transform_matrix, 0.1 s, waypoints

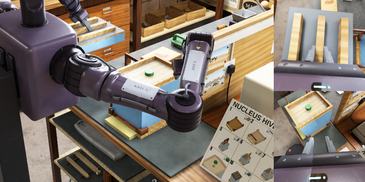R 532 -185 370, 32 56 -76, 87 -50 0, 35. L 595 525 304, 51 0 -86, 0 -100 0, 24. Base. Camera -483 -1093 1148, 56 64 -53, 76 -65 2
right matrix: 0.380 0.868 0.320 0.532 0.663 -0.496 0.560 -0.185 0.645 -0.001 -0.764 0.370; gripper: 0.035
left matrix: 0.862 -0.003 0.507 0.595 -0.002 -1.000 -0.004 0.525 0.507 0.003 -0.862 0.304; gripper: 0.024
base: 0.000 0.000 0.000

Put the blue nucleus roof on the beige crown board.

right matrix: 0.384 0.865 0.324 0.532 0.659 -0.503 0.559 -0.186 0.646 -0.002 -0.763 0.370
left matrix: 0.858 -0.003 0.514 0.590 0.000 -1.000 -0.005 0.505 0.514 0.004 -0.858 0.343; gripper: 0.000
